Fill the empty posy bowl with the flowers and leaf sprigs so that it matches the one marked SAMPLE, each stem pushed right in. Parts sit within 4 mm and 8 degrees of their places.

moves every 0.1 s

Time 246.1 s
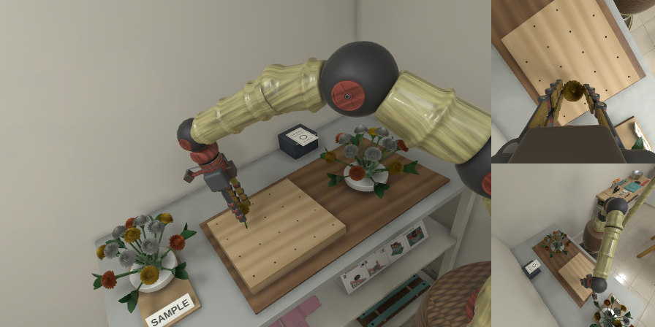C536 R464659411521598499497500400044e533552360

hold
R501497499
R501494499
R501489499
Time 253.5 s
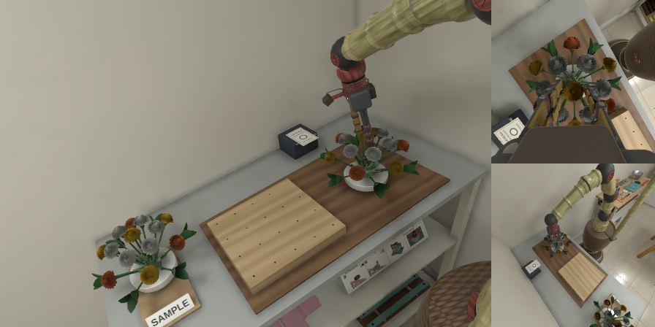C536 R566643452521598500498500400050e584530363

hold
hold
hold
R501497499
R500492499
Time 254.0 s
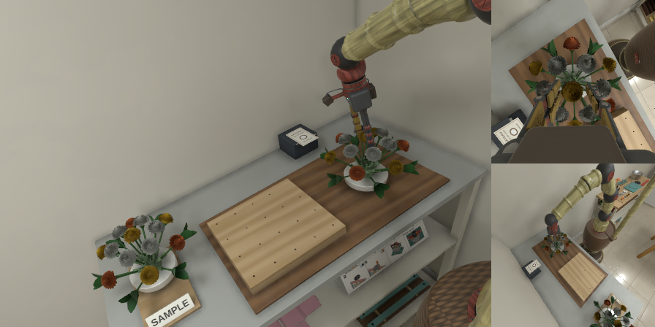C536 R566643452521598500498500400055e584530362

R498483498
R497473497
R498464493
R501457487
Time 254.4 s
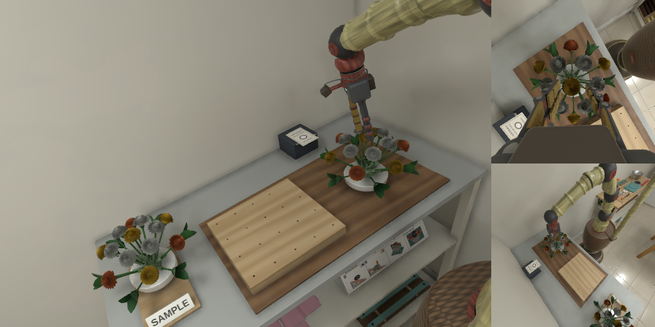C536 R564636452521598500498500400055e585528359

R505456481
R507460479
R506468483
R505477487
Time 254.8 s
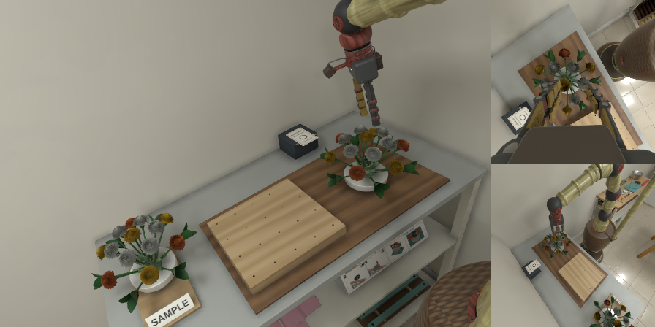C536 R566618444520598501498501400055e589523348

R504486492
R503491495
R502495497
hold
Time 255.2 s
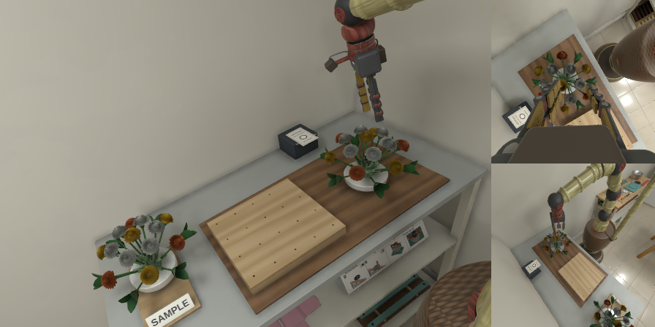C536 R566614442521598500498500400055e590522345

hold
hold
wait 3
R501499498
hold
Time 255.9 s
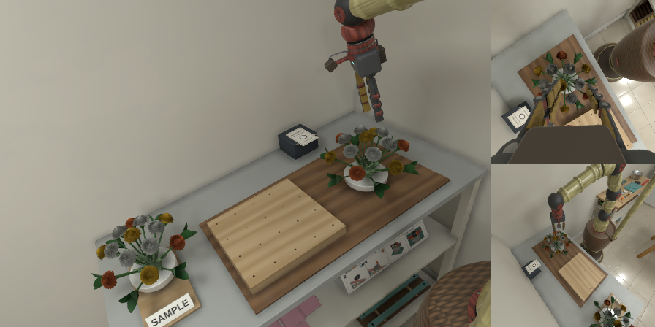C536 R566614441521598500498500400055e590522345

hold
hold
hold
hold
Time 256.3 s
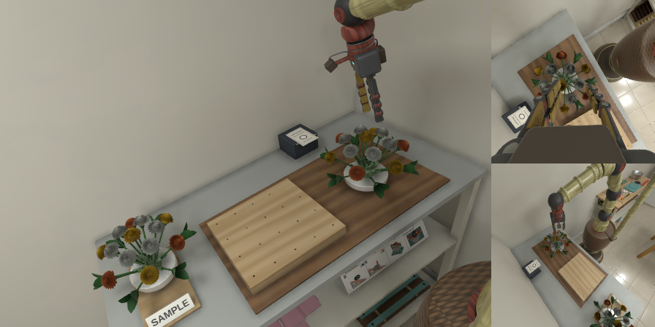C536 R566614441521598500498500400055e590522345

hold
hold
hold
hold
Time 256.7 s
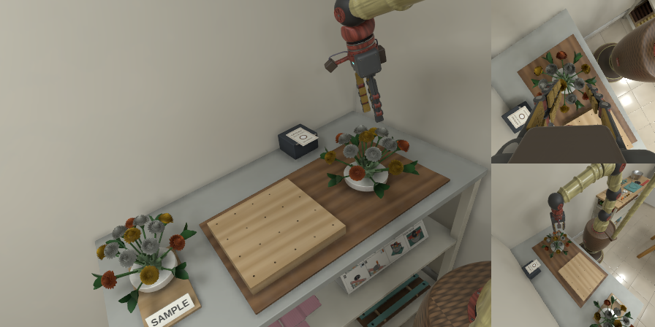C536 R566614441521598500498500400055e590522345

done
